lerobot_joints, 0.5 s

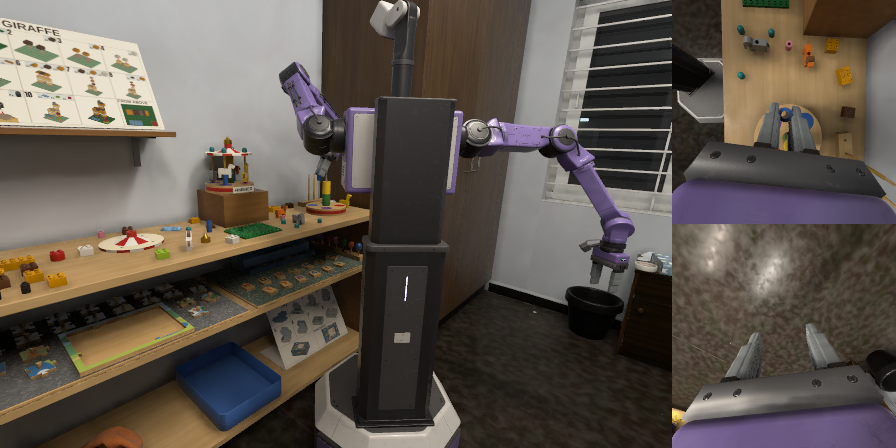R joints 149 84 -79 66 48 -41 -24, -15 -729 652, 0 0 -100, 100 7 0, 60. L joints 138 20 32 101 -18 -102 20, 450 234 964, -27 39 -88, 82 57 0, 16. Torso joints 707. Base. Camera -1057 263 1120, 97 -7 -24, -6 -100 3
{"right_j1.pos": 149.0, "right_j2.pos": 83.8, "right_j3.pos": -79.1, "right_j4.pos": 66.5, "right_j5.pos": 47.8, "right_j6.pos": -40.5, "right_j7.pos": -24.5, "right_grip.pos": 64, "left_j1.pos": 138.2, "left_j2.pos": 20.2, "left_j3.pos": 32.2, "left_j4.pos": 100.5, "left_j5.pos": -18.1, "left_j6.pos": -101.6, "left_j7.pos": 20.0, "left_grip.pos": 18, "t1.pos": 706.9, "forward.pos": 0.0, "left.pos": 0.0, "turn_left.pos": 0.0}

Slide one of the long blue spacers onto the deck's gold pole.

{"right_j1.pos": 149.0, "right_j2.pos": 83.7, "right_j3.pos": -79.2, "right_j4.pos": 66.7, "right_j5.pos": 48.0, "right_j6.pos": -40.5, "right_j7.pos": -24.6, "right_grip.pos": 64, "left_j1.pos": 124.9, "left_j2.pos": 8.8, "left_j3.pos": 40.0, "left_j4.pos": 67.7, "left_j5.pos": -18.3, "left_j6.pos": -114.8, "left_j7.pos": 0.1, "left_grip.pos": 0, "t1.pos": 706.7, "forward.pos": 0.0, "left.pos": 0.0, "turn_left.pos": 0.0}
